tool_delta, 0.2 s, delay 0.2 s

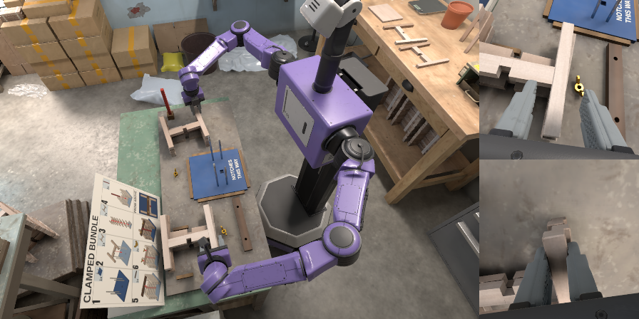R -232 947 926, 0 100 0, 93 -1 38, 22. L -112 901 267, -19 67 72, 97 -1 26, 50. Base. Camera 1042, -2 83 56, 100 2 0

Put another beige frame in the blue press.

R500500461500500500478 L500500500 B500500500
